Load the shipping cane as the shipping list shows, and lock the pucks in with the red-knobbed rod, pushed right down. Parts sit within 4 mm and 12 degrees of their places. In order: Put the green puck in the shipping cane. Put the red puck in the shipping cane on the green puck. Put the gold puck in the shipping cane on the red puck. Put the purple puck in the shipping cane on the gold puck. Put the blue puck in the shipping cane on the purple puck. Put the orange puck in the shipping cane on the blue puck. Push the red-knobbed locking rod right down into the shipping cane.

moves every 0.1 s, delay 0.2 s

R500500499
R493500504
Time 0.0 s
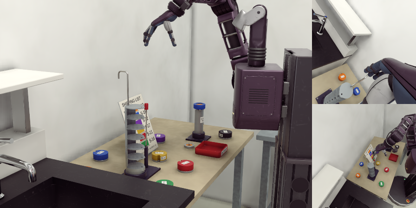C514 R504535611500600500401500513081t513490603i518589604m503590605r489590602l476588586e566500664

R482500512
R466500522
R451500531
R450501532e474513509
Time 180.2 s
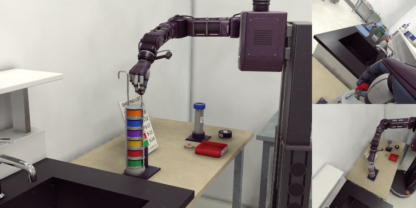C514 R488582622497600495458495410007t513531603i520549604m505551605r492534550l484530551e525527705

R500520500
R501515499
R501509499
hold
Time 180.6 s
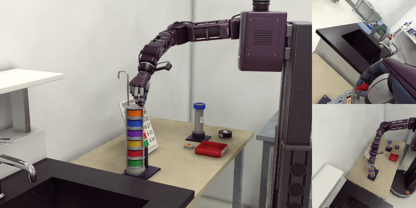C514 R488591622497600495458495410007t513530603i520549604m505551605r492534550l484530551e525534705

hold
Rt501509497i499496499m500494498l500499500
R501503499t500499500i500499500m500499500l500501500
R500502499t500498500i500502500m500502500l500501500
R500500499t500496500i500504500m500504500l501500500
R501489500t500489500i501512500m500511500r500500502l500501500
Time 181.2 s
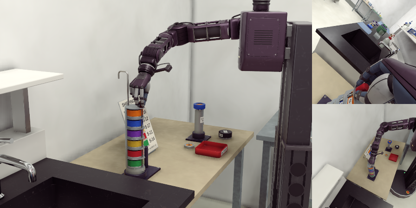C514 R488592622497600495458495410009t513529604i521549605m505552605r492534550l484529551e525535704

R502476500t499474500i500525500m500523500r500499502e499482503
R508461500t499467501i500533501m500529501r500499503
R515451500t500473500i499528500m500527500l500501500
R524448500t500483498i499514499r500500502
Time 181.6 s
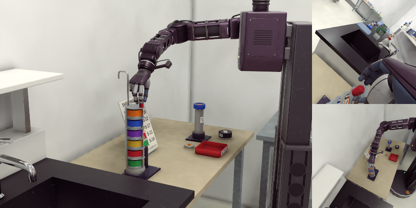C514 R488589622498600496458495410031t513518604i521561605m505563605r492534551l483530551e525532705

R529450500i499505498r500500502l500501500
R527461501l500501500e505472511
R521472500e504478506
R512485500r500500501
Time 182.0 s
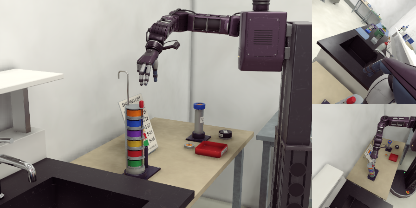C514 R496569623497600495457495410081t513490603i520587605m505590605r492533554l483531551e526520709

Rl500501499
hold
hold
hold
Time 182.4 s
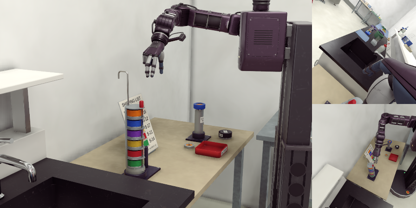C514 R501563623497600496457495410081t513490603i520586605m505590605r492533555l483532551e527514711

hold
hold
hold
hold
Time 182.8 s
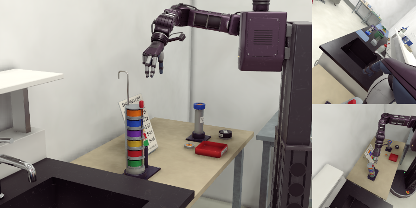C514 R500563623498600496457495410081t513490603i520586605m505590605r492533555l482533550e527514711

hold
hold
hold
hold
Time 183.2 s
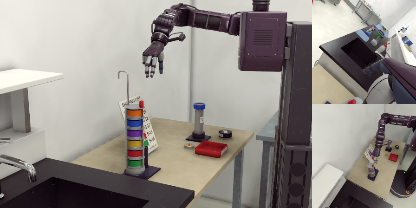C514 R500563623498600496458495410081t513490603i520586605m505590605r492533555l482533550e527514711

hold
hold
hold
hold
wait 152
done
